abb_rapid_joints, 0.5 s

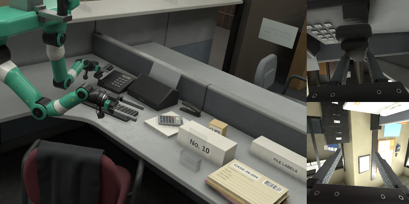R joints -10 42 90 0 -51 7, 654 -88 366, 97 16 -16, -14 98 12, 80. L joints 98 11 95 -155 44 154, 0 739 119, 17 90 -41, -98 19 0, 36. Torso joints 202. Base. Camera 1221 -1356 1111, -33 83 -44, 90 42 12
T_ROB_R: MoveAbsJ [-9.8,41.7,90.1,-0.5,-50.9,7.4], vmax, fine, tool0;
T_ROB_R: g_MoveTo 80.0;
T_ROB_L: MoveAbsJ [97.5,10.7,95.3,-155.4,43.9,154.0], vmax, fine, tool0;
T_ROB_L: g_MoveTo 35.5;
Set_torso [202.1];
Set_base [0.0,0.0,0.0];

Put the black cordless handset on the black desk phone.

T_ROB_R: MoveAbsJ [-9.8,41.7,90.0,-0.6,-50.9,7.4], vmax, fine, tool0;
T_ROB_L: MoveAbsJ [97.3,11.5,93.9,-156.3,42.7,155.0], vmax, fine, tool0;
T_ROB_L: g_MoveTo 0.0;
